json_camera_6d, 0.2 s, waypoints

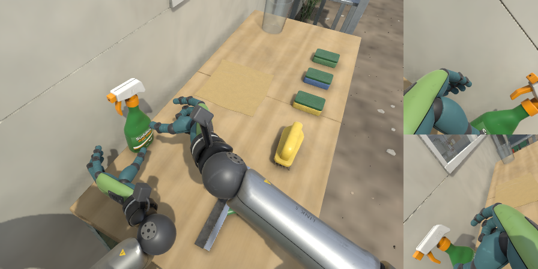R -76 -47 556, -83 -17 53, 50 -65 58, 49, tips 15 3 124, 15 91 125, 6 43 74, -10 40 66, -21 39 60. L -194 42 606, -3 -69 72, 100 1 4, 90, tips 15 6 125, 21 -99 125, 4 -99 125, -13 -100 121, -28 -100 105. Camera 600, 4 -65 -76
{"right": {"position": [-0.076, -0.047, 0.556], "rotation": [-0.248, -0.745, -0.620, 0.502, -0.646, 0.575], "gripper": 0.049, "thumb": [0.015, 0.003, 0.124], "index": [0.015, 0.091, 0.125], "middle": [0.006, 0.043, 0.074], "ring": [-0.010, 0.040, 0.066], "little": [-0.021, 0.039, 0.060]}, "left": {"position": [-0.194, 0.042, 0.606], "rotation": [0.034, -0.725, -0.688, 0.999, 0.007, 0.043], "gripper": 0.090, "thumb": [0.015, 0.006, 0.125], "index": [0.021, -0.099, 0.125], "middle": [0.004, -0.099, 0.125], "ring": [-0.013, -0.100, 0.121], "little": [-0.028, -0.100, 0.105]}}

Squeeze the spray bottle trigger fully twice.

{"done": true}
